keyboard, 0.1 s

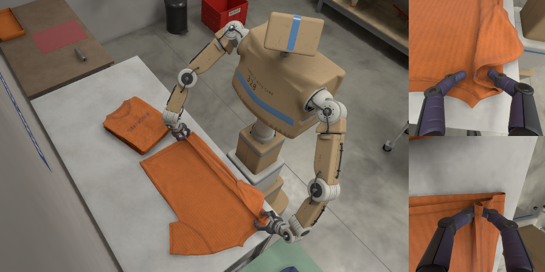R -65 1527 1070, 28 94 20, 75 -35 56, 0, tips 0 -5 148, 0 7 145. L 315 1525 593, -42 70 57, 70 -14 70, 36, tips 0 27 146, 0 -26 147. Base. Camera 1558, 2 82 58, 100 -3 0

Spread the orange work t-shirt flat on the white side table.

L> d4 r8 s5 k1 x1
